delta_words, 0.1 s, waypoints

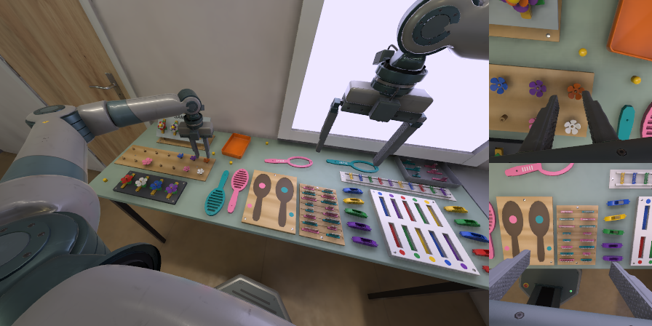R 268 296 305, 0 100 0, 93 0 -36, 128. L -194 535 539, -1 100 0, 100 1 0, 38. Base. Camera 591, 0 74 67, 100 0 0

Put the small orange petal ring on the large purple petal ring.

R near 1 tipaway 0 L right 9 away 3 tipaway 0 B500500500
